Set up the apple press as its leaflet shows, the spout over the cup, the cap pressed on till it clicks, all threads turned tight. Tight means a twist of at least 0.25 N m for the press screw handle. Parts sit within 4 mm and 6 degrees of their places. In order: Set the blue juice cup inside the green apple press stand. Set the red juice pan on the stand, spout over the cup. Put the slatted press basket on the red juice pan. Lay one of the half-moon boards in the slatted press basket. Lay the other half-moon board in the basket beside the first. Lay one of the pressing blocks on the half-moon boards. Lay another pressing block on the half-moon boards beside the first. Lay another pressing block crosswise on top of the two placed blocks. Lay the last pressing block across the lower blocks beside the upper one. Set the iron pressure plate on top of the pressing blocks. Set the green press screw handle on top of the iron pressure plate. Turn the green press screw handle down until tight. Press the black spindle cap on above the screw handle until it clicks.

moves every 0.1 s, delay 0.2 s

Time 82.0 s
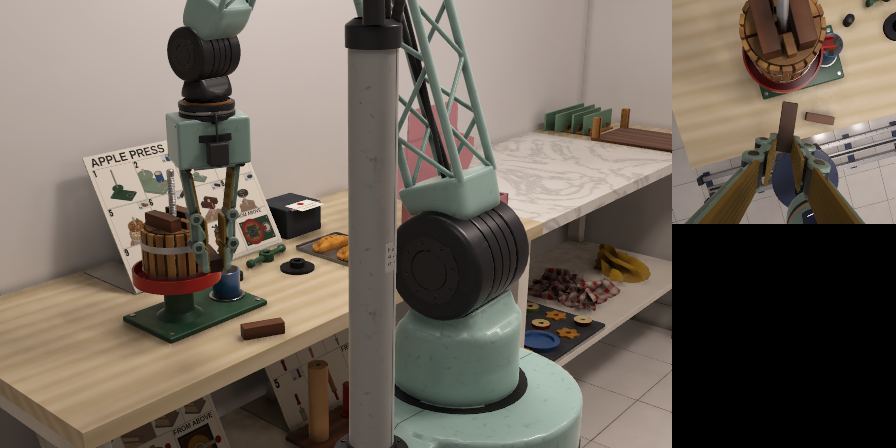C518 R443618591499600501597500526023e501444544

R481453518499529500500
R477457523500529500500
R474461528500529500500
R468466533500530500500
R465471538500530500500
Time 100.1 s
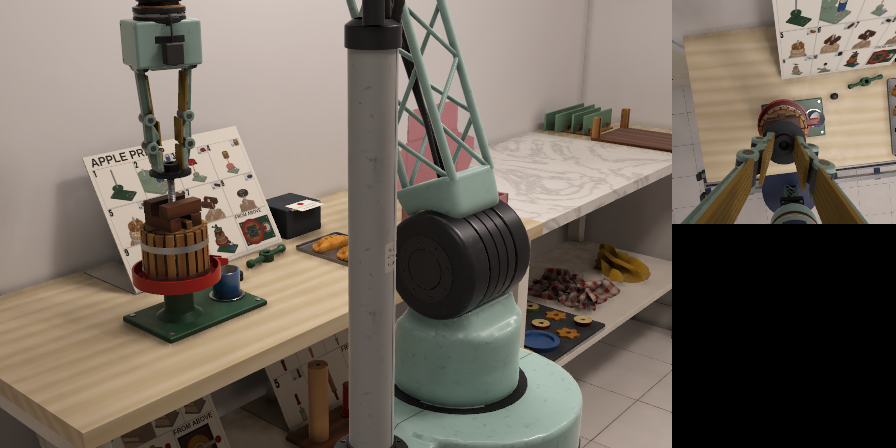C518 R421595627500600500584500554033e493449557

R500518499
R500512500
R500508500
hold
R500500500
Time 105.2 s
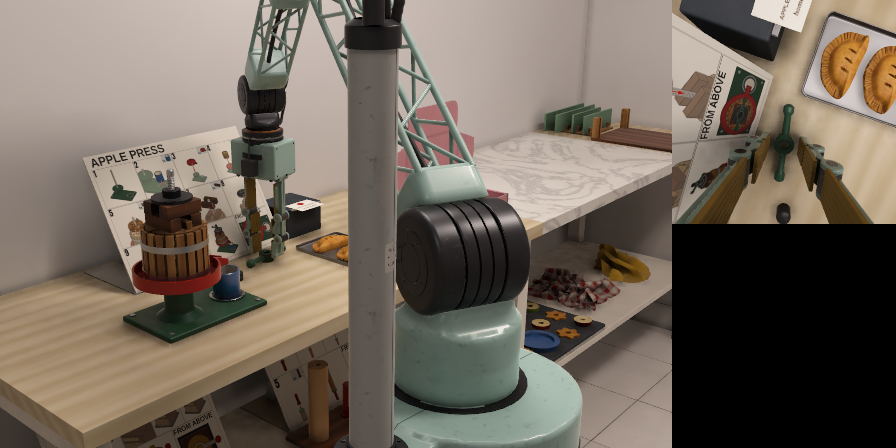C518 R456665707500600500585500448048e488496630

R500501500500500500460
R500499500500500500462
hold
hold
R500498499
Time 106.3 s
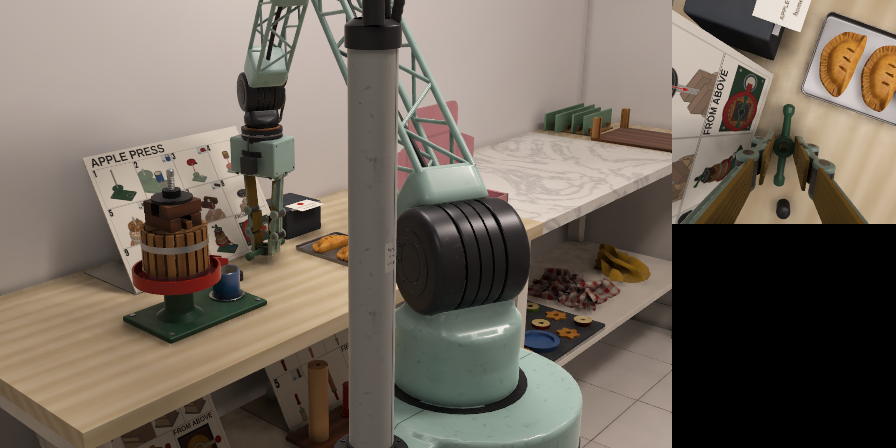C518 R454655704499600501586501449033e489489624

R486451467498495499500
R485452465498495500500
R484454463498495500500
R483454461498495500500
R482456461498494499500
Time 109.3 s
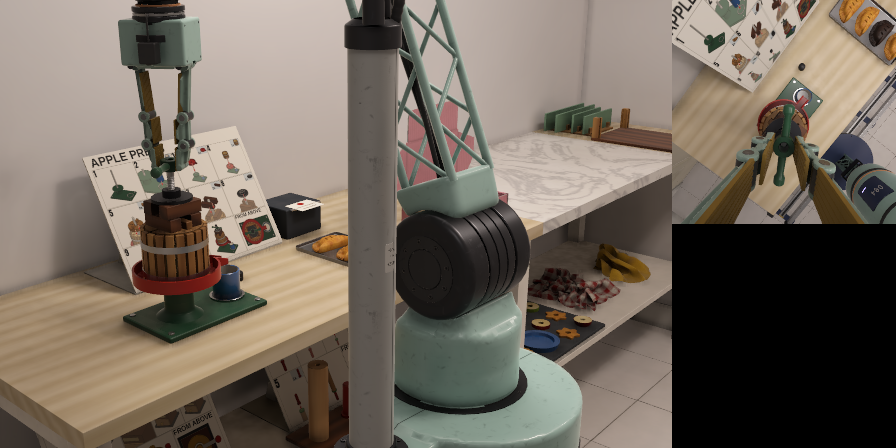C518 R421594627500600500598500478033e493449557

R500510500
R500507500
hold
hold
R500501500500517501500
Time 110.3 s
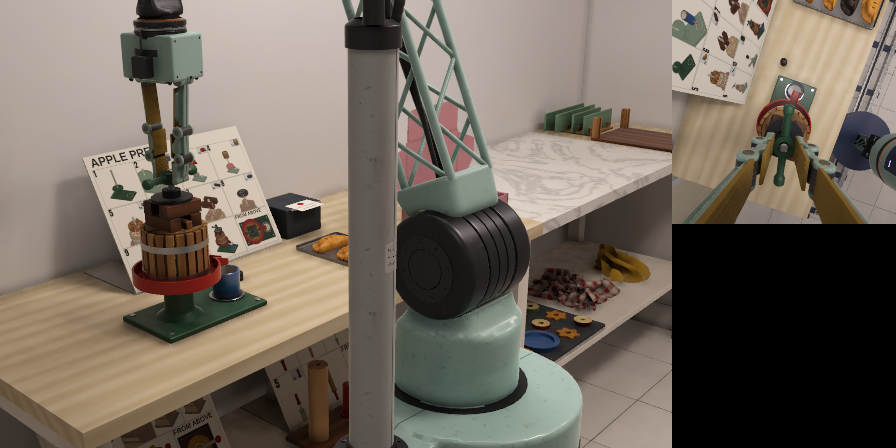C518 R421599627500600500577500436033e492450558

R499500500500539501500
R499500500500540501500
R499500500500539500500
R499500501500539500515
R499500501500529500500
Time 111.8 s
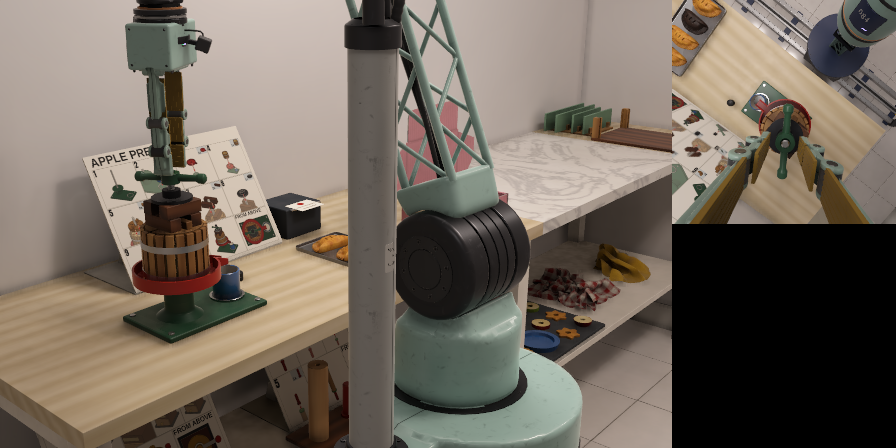C518 R422592628499600500478500402048e495448556

R505511525500500500470
R506519516
R506526506
R508524498
R513517494
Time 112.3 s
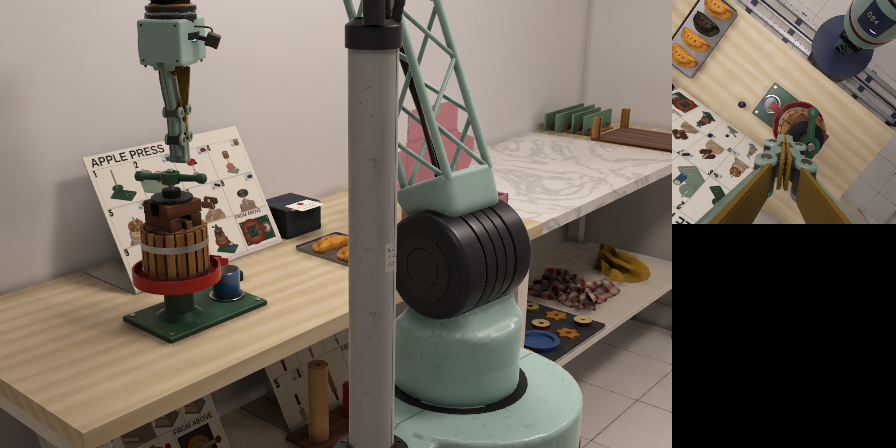C518 R424597639500600499478499402000e492452564

R516508488
R518503480
R515499469
R506499461
R492500459
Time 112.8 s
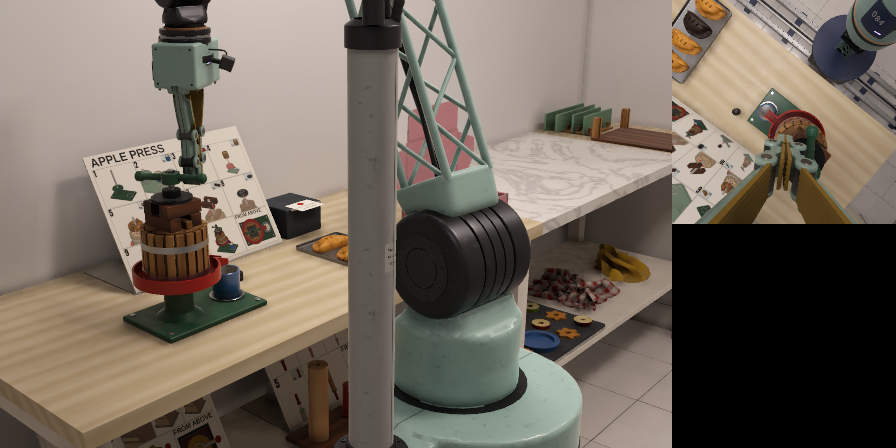C518 R432603632499600501478500402000e497448559

R477500464
R466501477
R459501491
R459501508
R464500523
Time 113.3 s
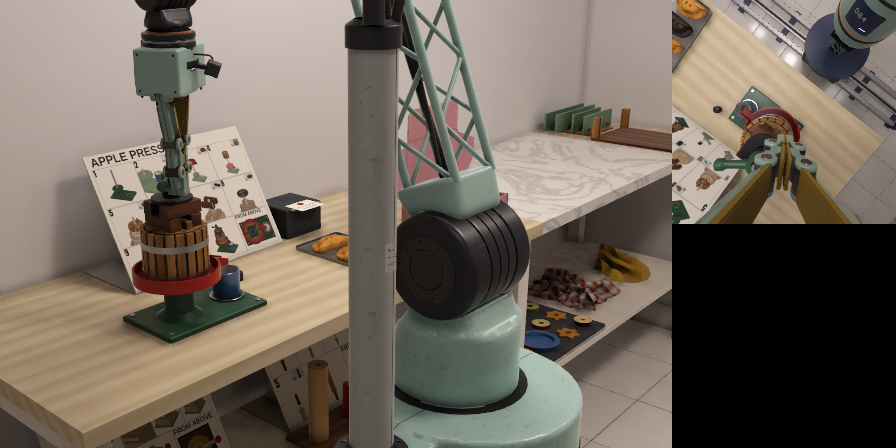C518 R423603615500600502478502402000e492448552

R477500535
R491501542
R508501541
R523500536
R534499524
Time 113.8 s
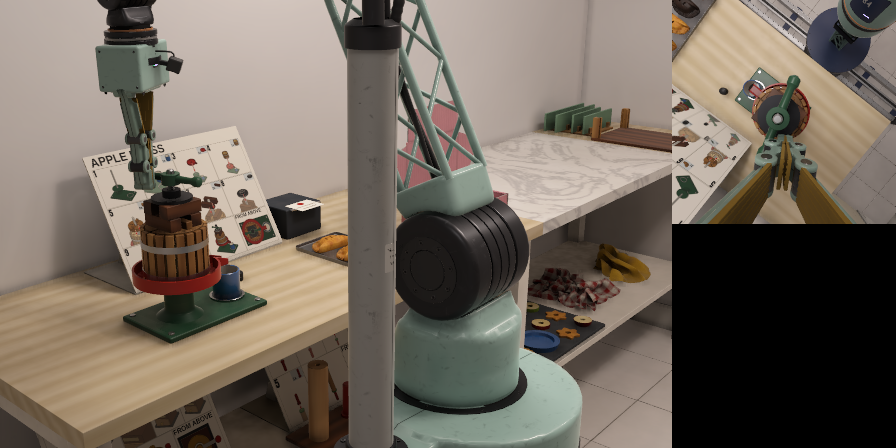C518 R410603630501600499478500402000e483455565

R541500509
R541500492
R536499477
R523499466
R509500459
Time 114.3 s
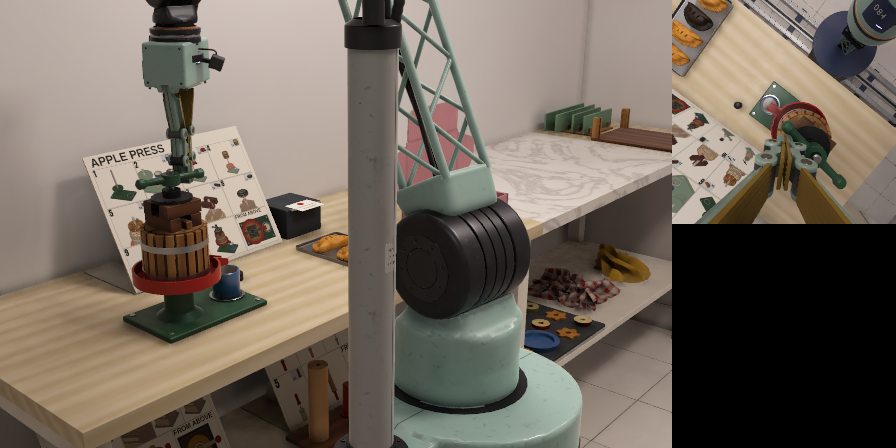C518 R431603634498600500478500402000e495450562

R491500459
R477499465
R465500478
R458501492
R459501508
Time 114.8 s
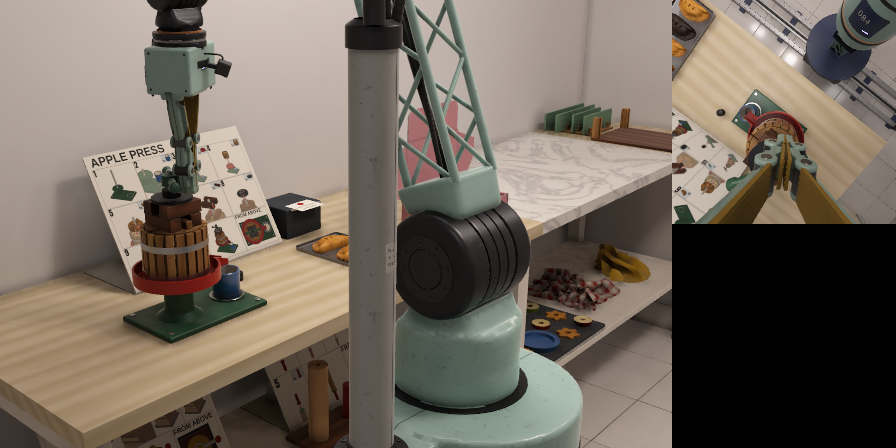C518 R427603616499600502478502402000e495447551

R465500523
R478500535
R491501542
R508501541
R523501536
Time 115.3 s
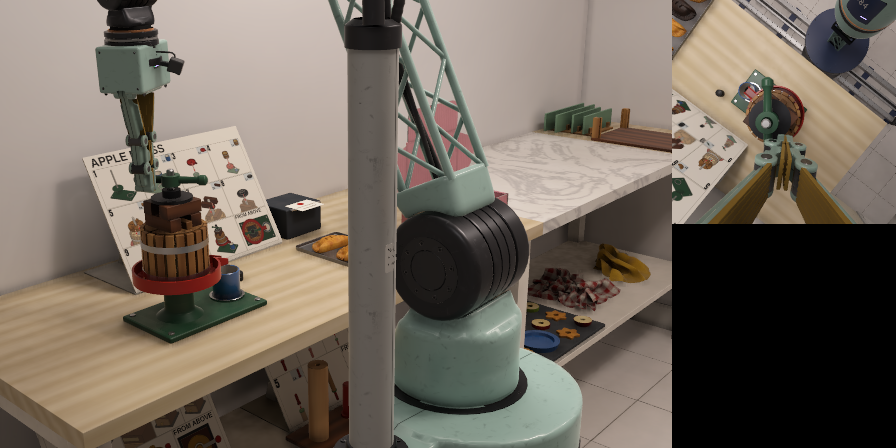C518 R410603626501600500478500402000e483454562

R535500523
R541500509
R539499494
R531499485
R521499481
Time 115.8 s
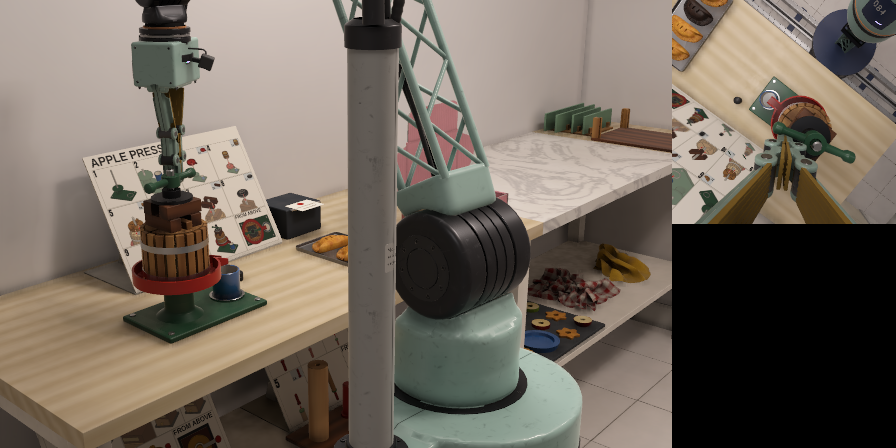C518 R425603638499600499478499402000e492452565

R512499483
R506500489
R502500495
R500501499
hold
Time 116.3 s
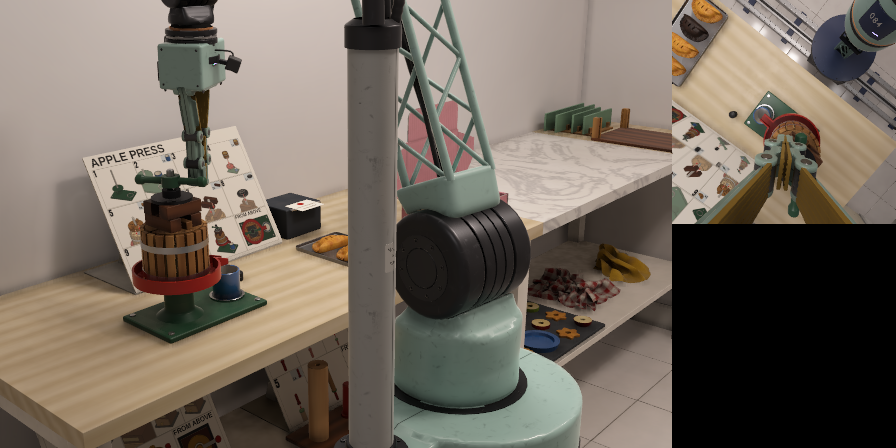C518 R433603631499600501478501402000e497448558

hold
R500500499
R501500493
R501500484
R497500475
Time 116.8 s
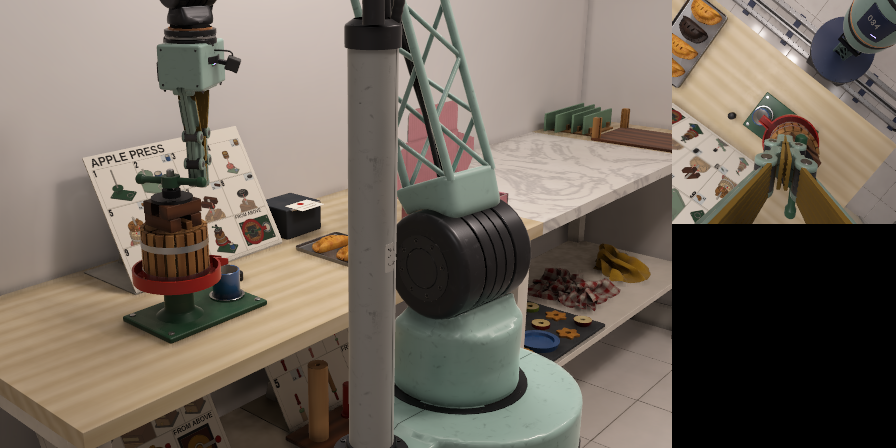C518 R433603630500600500478500402000e497448558

R490500471
R479500472
R470500477
R463501489
R461500502
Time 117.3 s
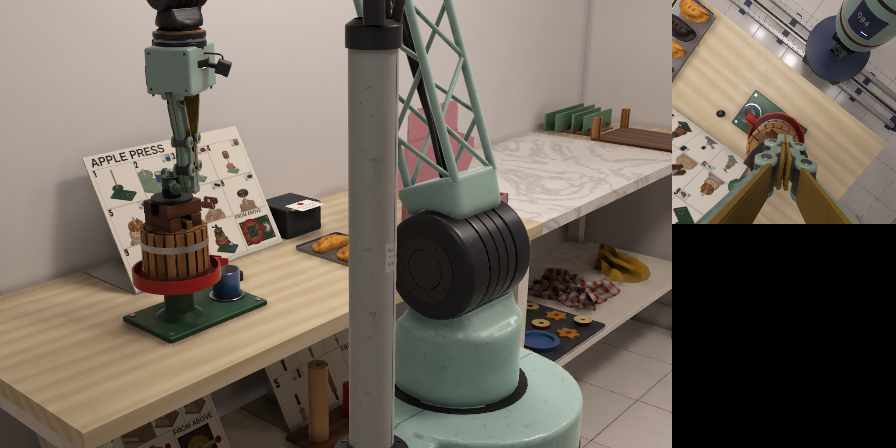C518 R425603616500600502478502402000e495447552

R464500518
R472501529
R486501537
R499500540
R515500537
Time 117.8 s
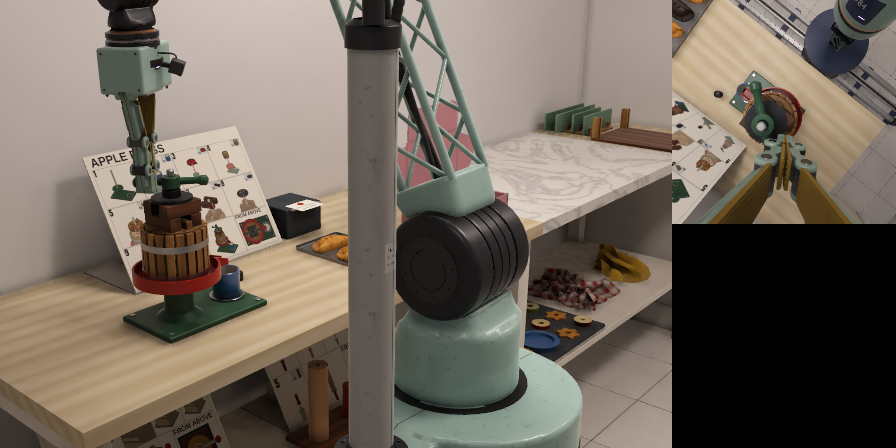C518 R410603624501600500478501402000e483454561

R526500531
R535500518501500501500
R539500505
R538500490
R533499477
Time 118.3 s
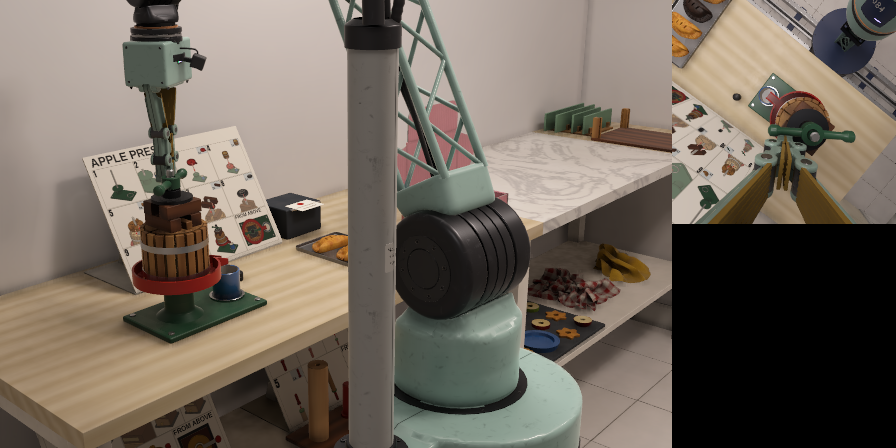C518 R421603639499600499478499402000e490453566

R522499466
R509499461
R492500462
R480500466
R468500476
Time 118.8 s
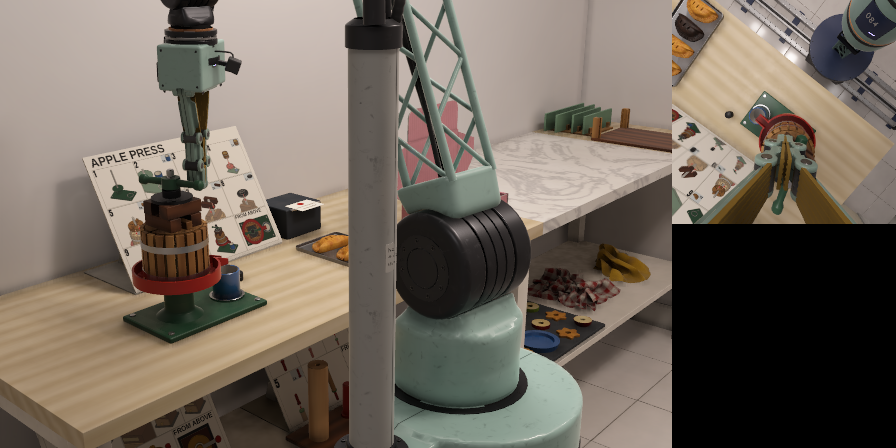C518 R433603624499600501478501402000e498447554

R462500488
R461501503
R464501517
R473501529
R484501536
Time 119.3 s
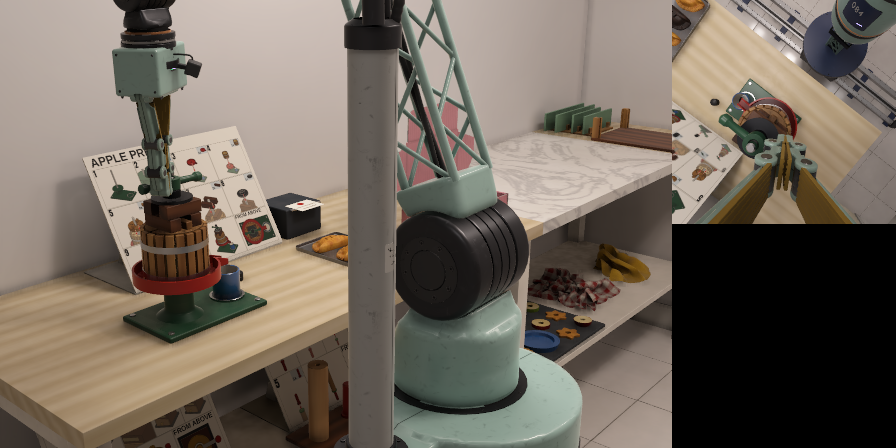C518 R415603617501600501478501402000e487451556

R497500537
R507500533
R513500525
R515500517
R513500510
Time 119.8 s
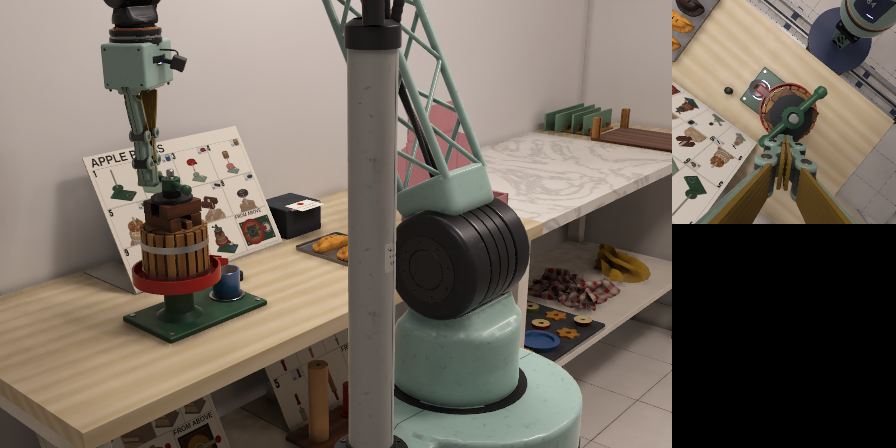C518 R411603634500600499478499402000e483455567

R510500507
R505500503
hold
hold
hold
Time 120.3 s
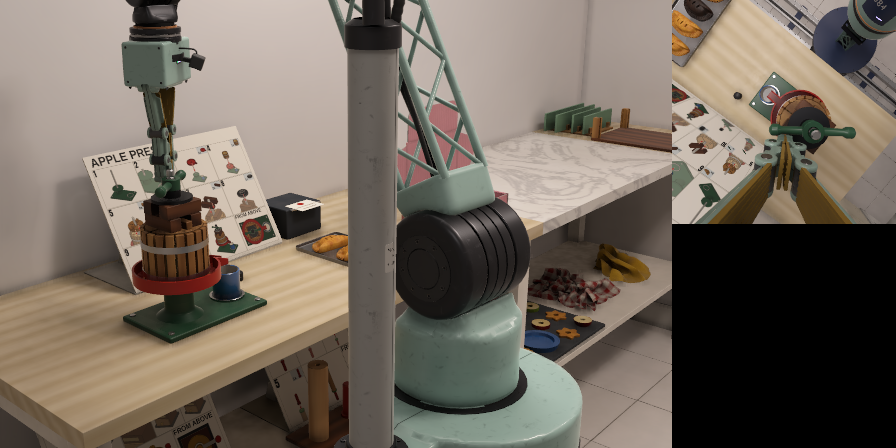C518 R416603639499600500478500402000e486455567

R501500500
R504500501
R505500502
R506500502
R506500501
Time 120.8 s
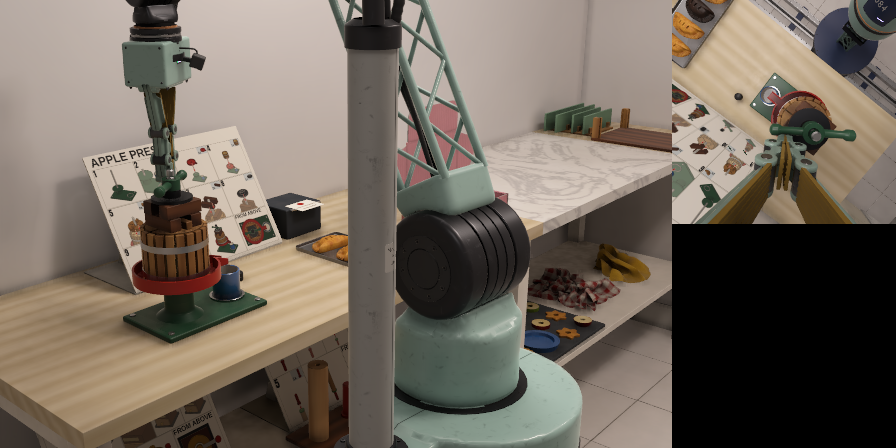C518 R418603639500600500478500402000e486454567

R506500501
R506500501
R506500501
R506500500
R505500500
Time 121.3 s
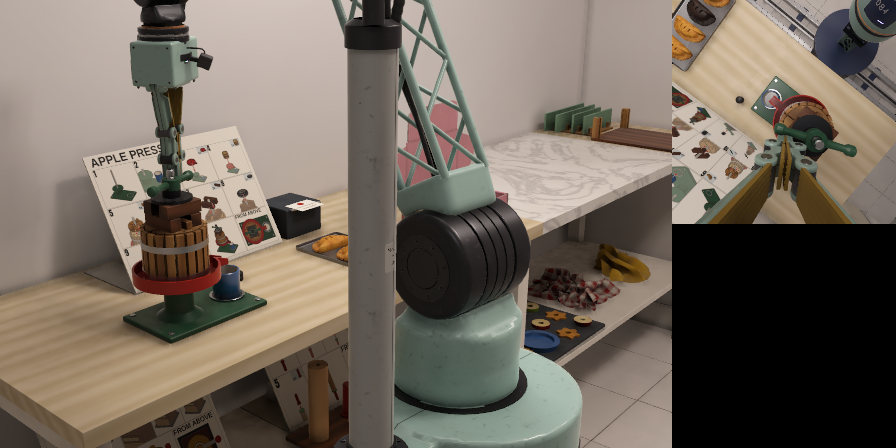C518 R421603639500600500478500402000e488454567

R506500499
R507500499
R508500499
R508500499
R509500498
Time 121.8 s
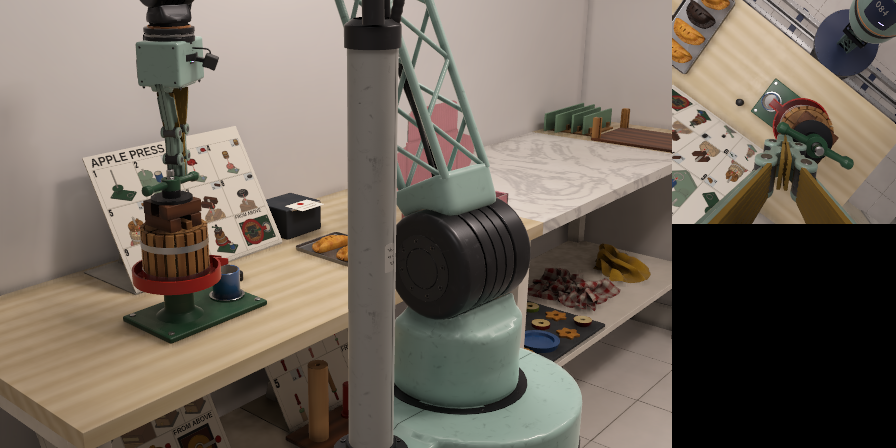C518 R423603639499600500478500402000e490453566

R500500500500500500500
R499500501500500499500
hold
hold
hold
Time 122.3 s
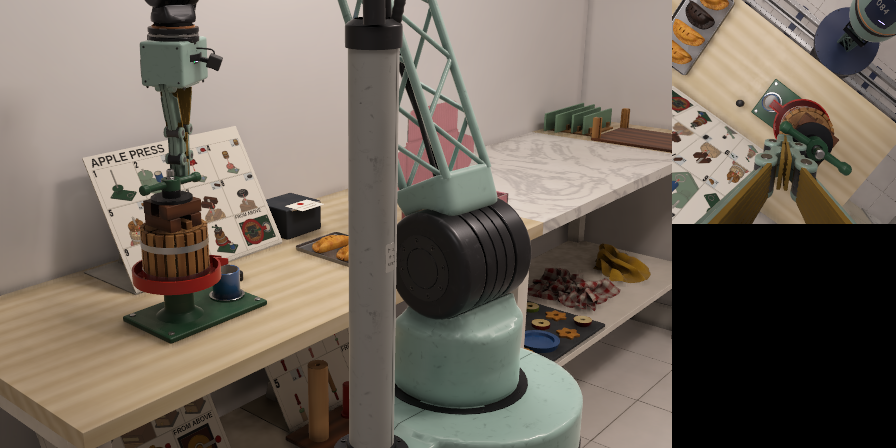C518 R424603640499600500477500403000e490453566

hold
R497499500500499499500
R494497501
R496493502500500500500
R501489504
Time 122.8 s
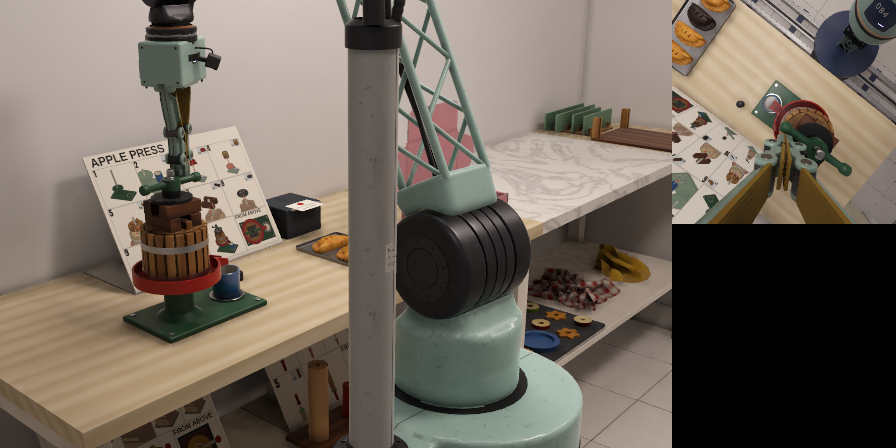C518 R423603639500600500478500402000e489453566

R507492512500497500500
R512499521500493500500
R516510529499485500500
R518519532500478500540
R516526531501475500540
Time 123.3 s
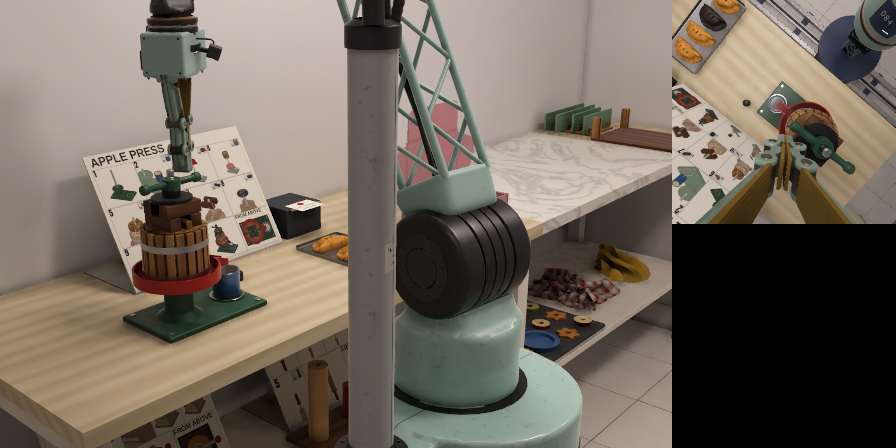C518 R426600646500600500486500401000e491454571

R515527527501474500540
R514527524501473500540
R513529523502473500539
R512529520502473500500
R510529519502474500500
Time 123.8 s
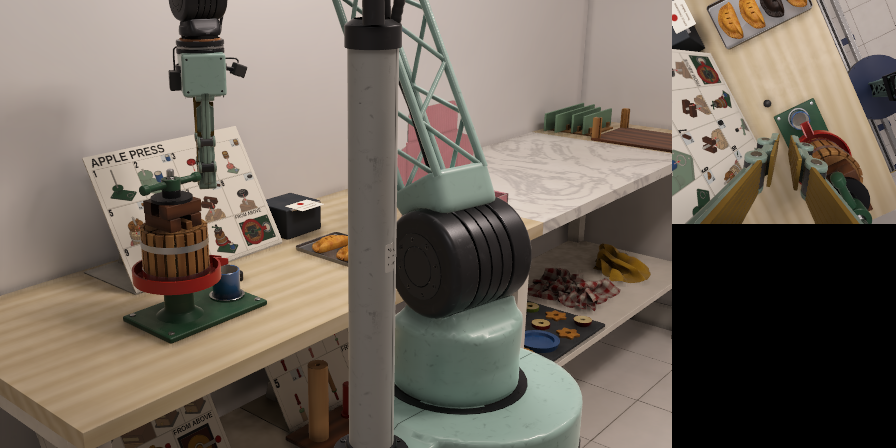C518 R435615663500600499539499408040e489461585

R510530518501474500500
R509531517502474500500
R509534516502473500500
R507536513501473500500
R507538512501474500500
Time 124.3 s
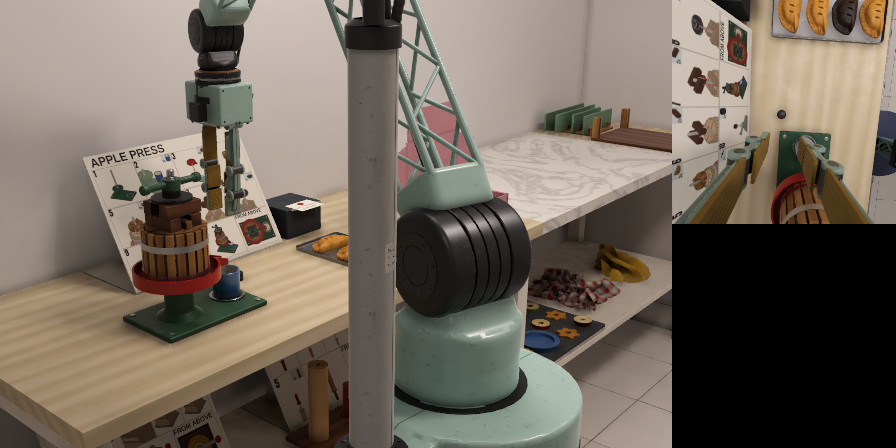C518 R440632672500600499579500439050e486469598

R506539510502476500500
R504537507502480500500
R502533504502485500500
R501524502501492500500
R500515501
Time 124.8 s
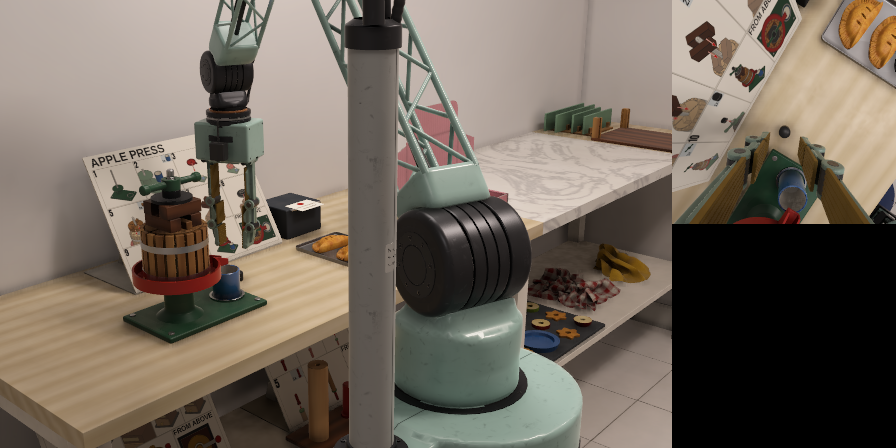C518 R442651677500600499596500473050e482480610

R500507500501500500500
hold
hold
hold
R500505500
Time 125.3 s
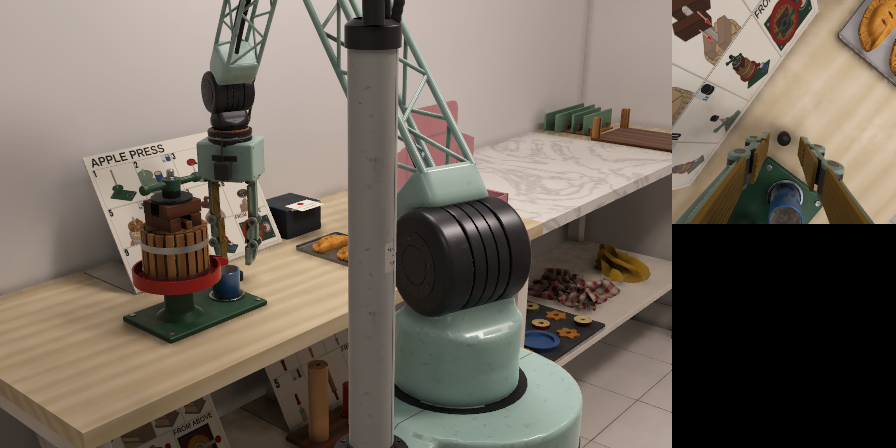C518 R443657677500600500598500478050e481482611

R500511500
R500518500
R500520500
R500517500
R500511500501500501460
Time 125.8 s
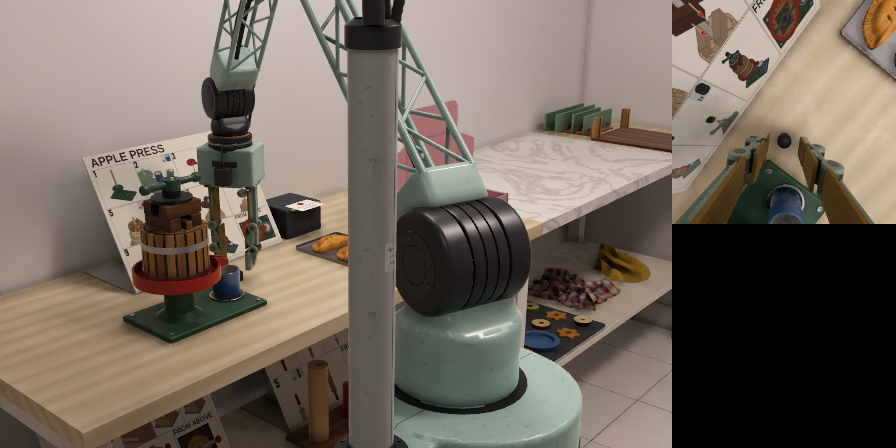C518 R443662677500600500598500478050e479485615

R500504499501500501460
R500501500500500500460
R500500500500500500460
R500500500500500500472
hold
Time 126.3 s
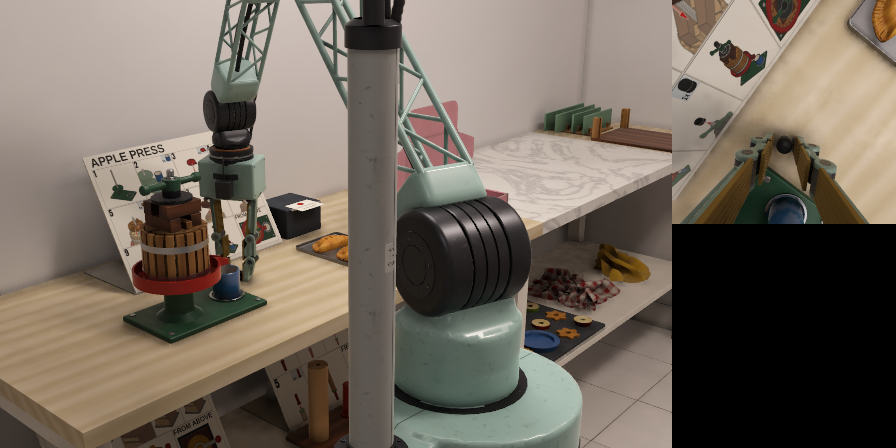C518 R443666677500600500598500478026e478487616

R500499500
R500493500
R500483500
R500467500
R500452500
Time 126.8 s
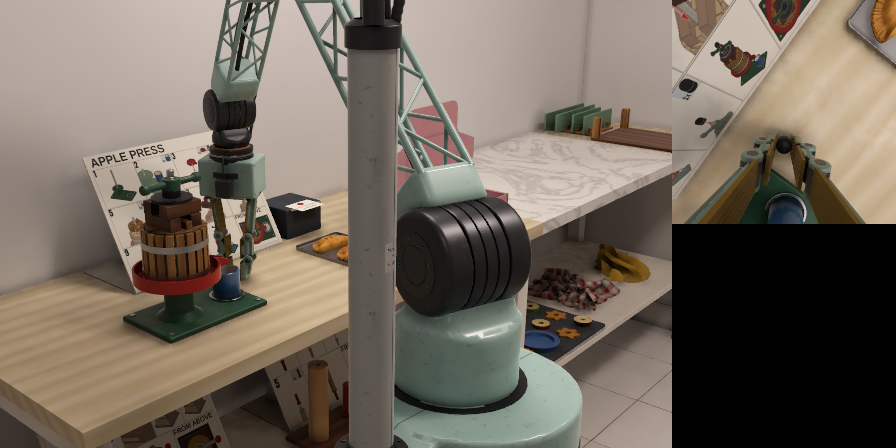C518 R443663677500600500598500478025e479485614

R499443497
R498439494
R495438488
R492439482
R489443475
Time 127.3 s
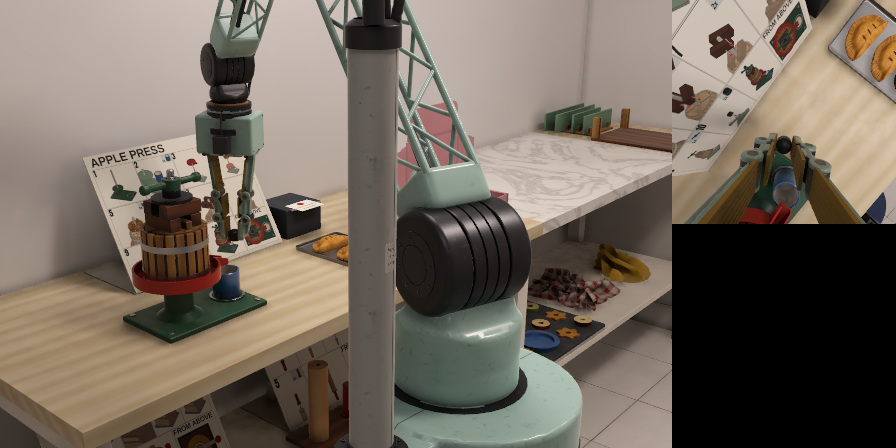C518 R442633675499600501597501478025e487469598

R487445469
R484449464
R483452461
R482457458
R481460454
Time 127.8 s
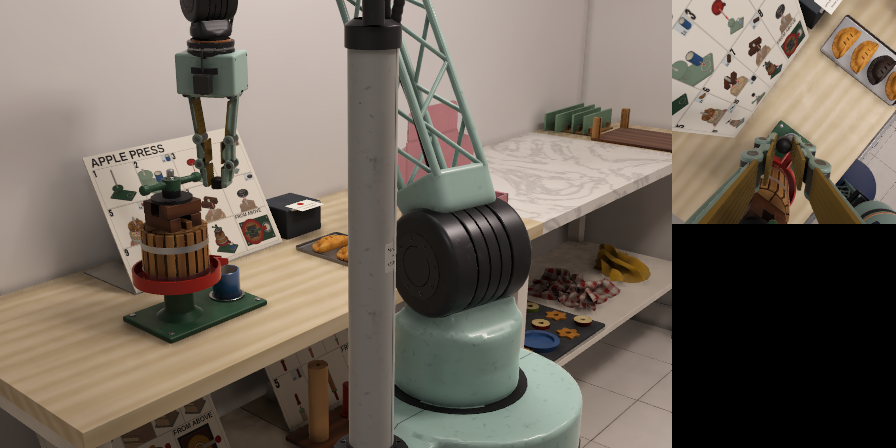C518 R435606660499600502597501478025e493455575

R479465452
R479471451
R481483457
R485494466
R491504479
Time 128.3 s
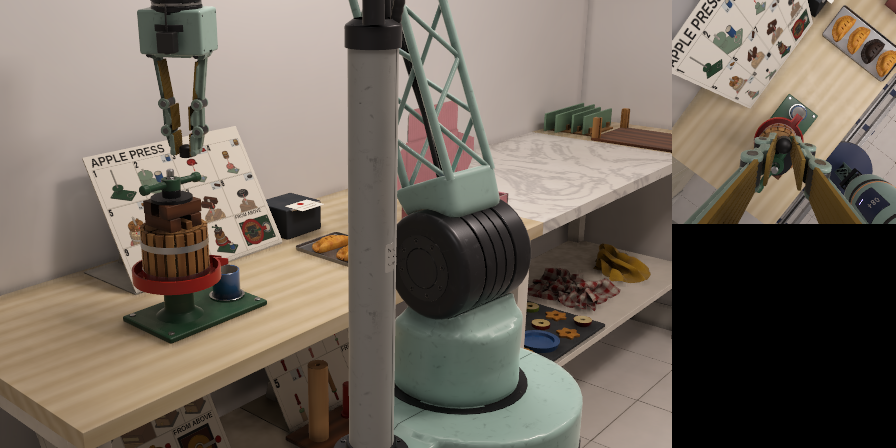C518 R425587635500600503597501478025e497448556

R496508489
R498507497
hold
hold
R500505500
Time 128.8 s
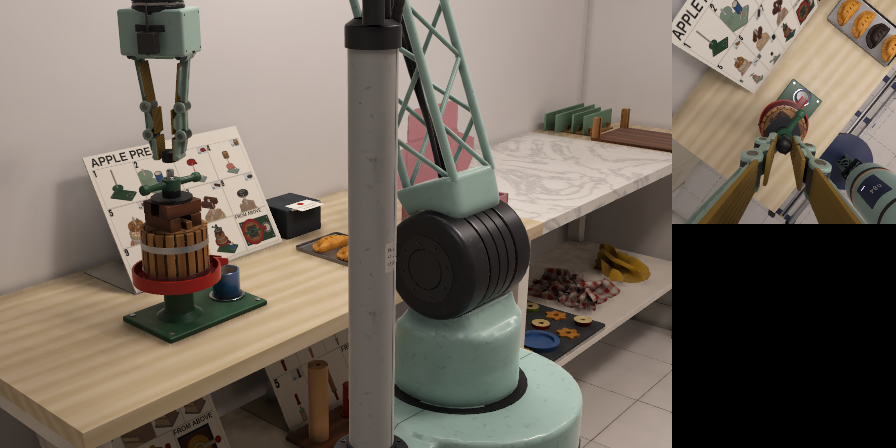C518 R421589627500600500598500478025e496448554

R500510500
R500512500
R500510500
R500509500
R500508500
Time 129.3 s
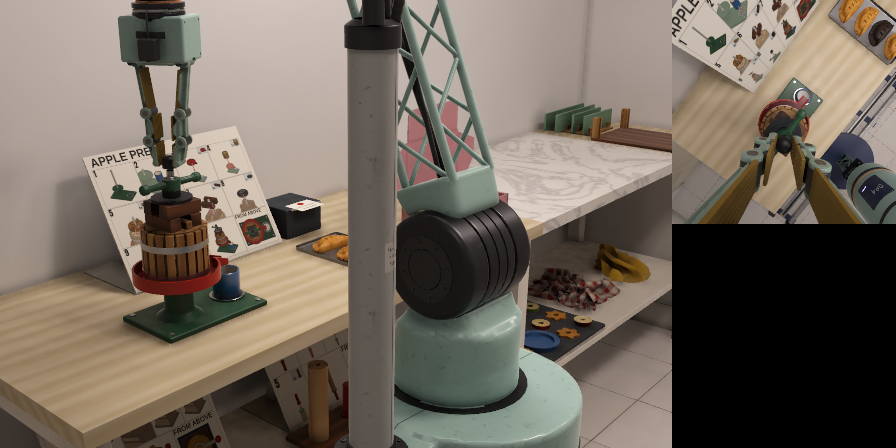C518 R421592627500600500598500478025e494448556

R500506500
R500506500
hold
R500506500
hold
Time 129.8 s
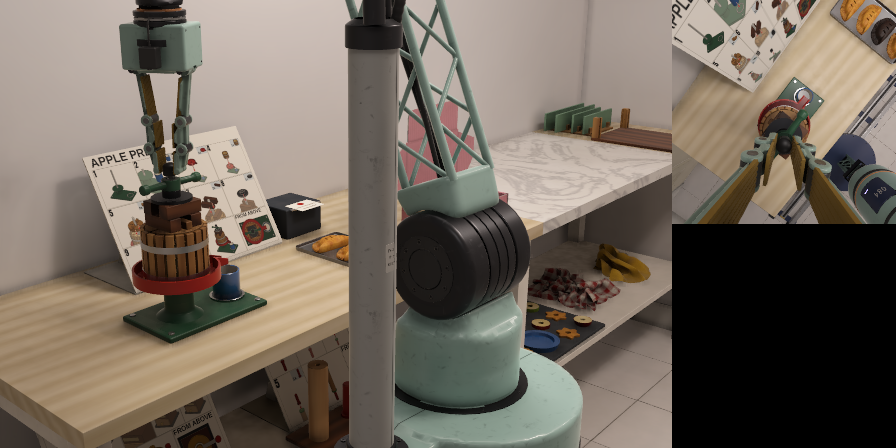C518 R421595627500600500598500478025e494449556

hold
R500502500
R500499500
R500498500
hold
hold
R500500500
hold
hold
hold
R500500500500500500519
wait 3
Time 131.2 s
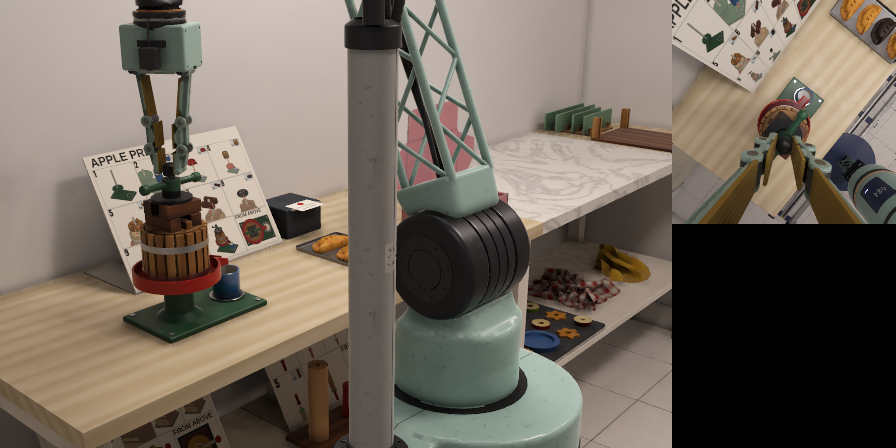C518 R421595627500600500598500478038e494449557

R500497500500500500526
R500491500
R500482499
R501471498
R504464496
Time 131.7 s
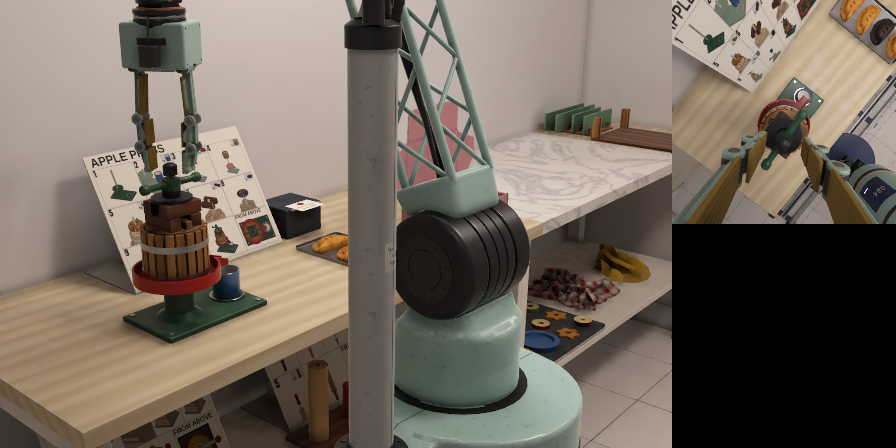C518 R421591627500600500598500478070e495448555

R511463490
R518469483
R526478474
R529486471
R528493473
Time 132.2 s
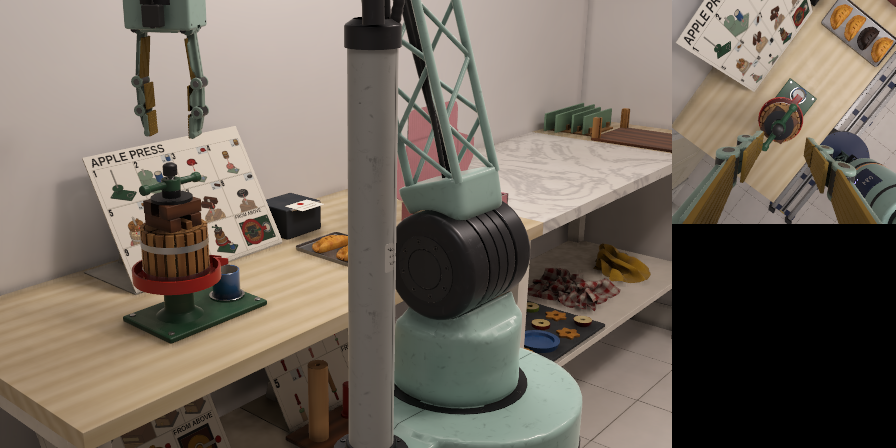C518 R427575621499600501598501478070e507443543

R522497479
R514500486
R508500492
R503501497
hold
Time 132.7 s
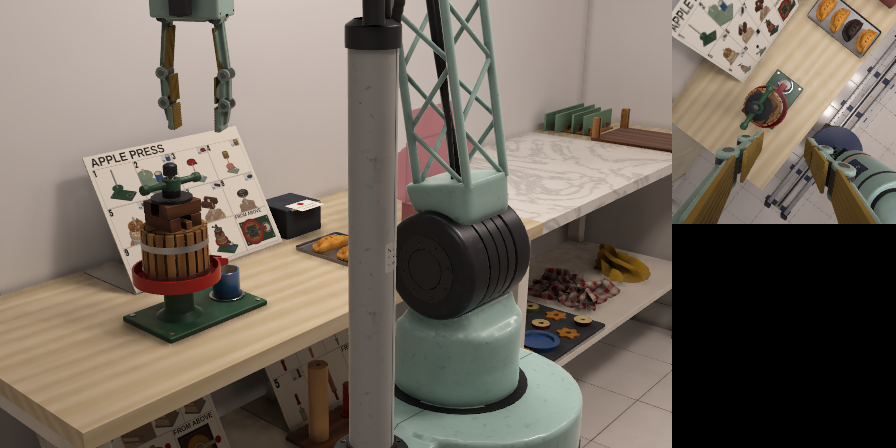C518 R439572610499600501598502478070e517440533

hold
hold
hold
hold
hold
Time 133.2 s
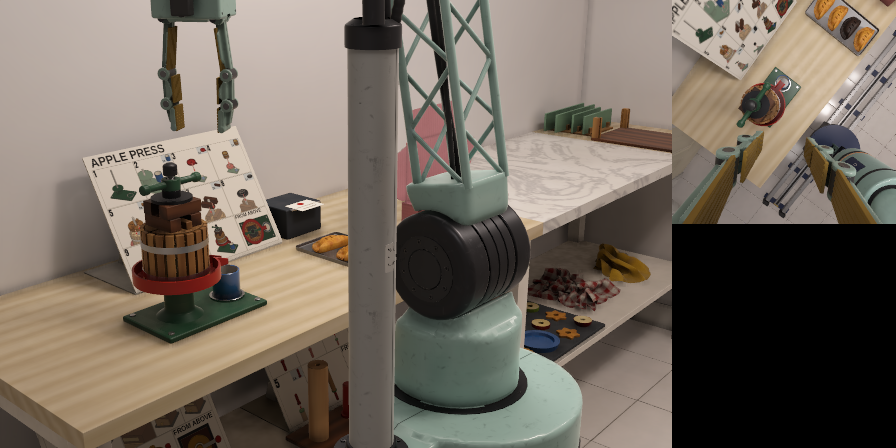C518 R439572609500600500598500478070e517440534

hold
hold
hold
hold
hold
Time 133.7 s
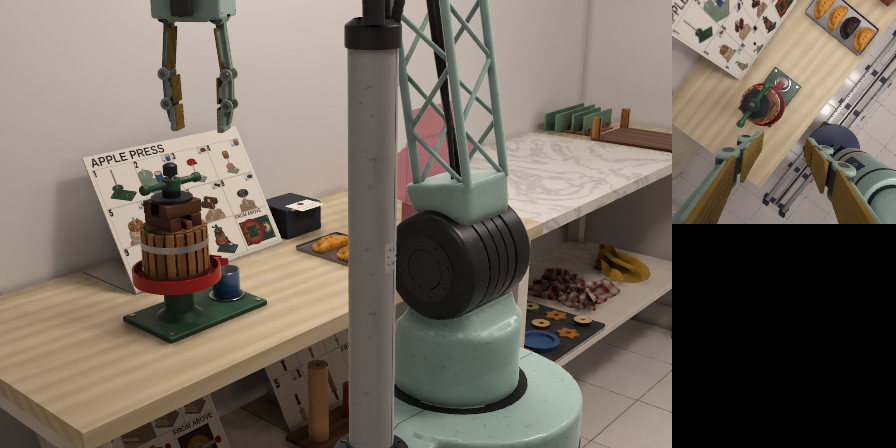C518 R439572609500600500598500478070e517440534

hold
hold
hold
hold
hold
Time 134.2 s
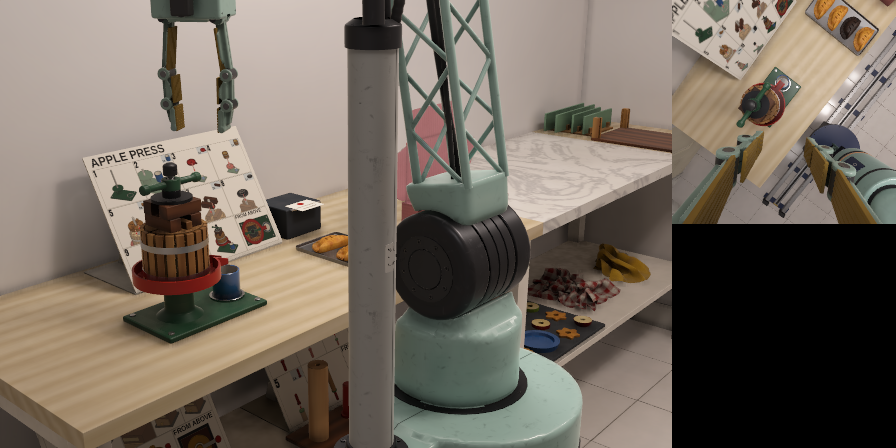C518 R439572609500600500598500478070e517440534

done
